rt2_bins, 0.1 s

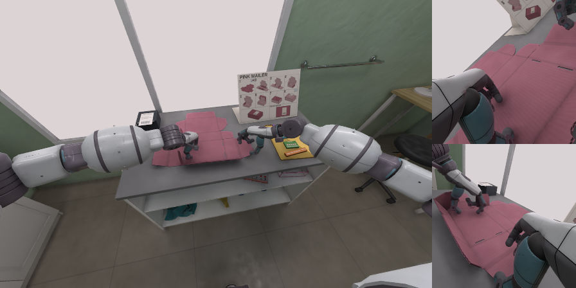R 664 -233 52, -7 36 -93, 83 54 14, 38, tips 22 18 144, 22 99 145, 8 54 93. L 707 45 14, 0 0 -100, -93 36 0, 38, tips 22 -18 143, 22 -99 145, 8 -54 93. Base. Head -8 49. Camera 200 -11 636, 66 -9 -75, -14 -99 0

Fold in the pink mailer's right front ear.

0 122 129 128 129 134 116 173 128 128 128 128 128 128 128 128 128 128 128 128 128 128 128 172 128 128 128 128 128 128 128 128 128 128 128 128 128 128
